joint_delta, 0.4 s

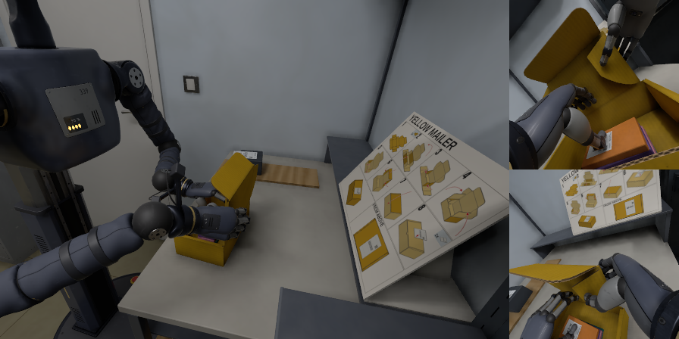R joints 23 27 -36 107 52 -44 57, 525 5 165, -6 86 -50, 100 6 -3, 34, tips 15 24 124, 21 72 125, 4 74 125, -13 71 121, -27 73 110. L joints 7 27 -57 117 -54 -67 77, 475 87 84, 66 3 -75, -75 -3 -66, 62, tips 15 -9 121, 21 -85 125, 4 -86 125, -13 -85 122, -27 -87 109. Torso joints 779. Base. Camera 702 -480 564, -21 86 -47, 97 26 4

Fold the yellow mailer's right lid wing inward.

R508491497488497499500488t501509498i500496499m500496499r500497500l500497500 L500498499489497504508512t503512500i500500500m500499500r500500500 B500500500
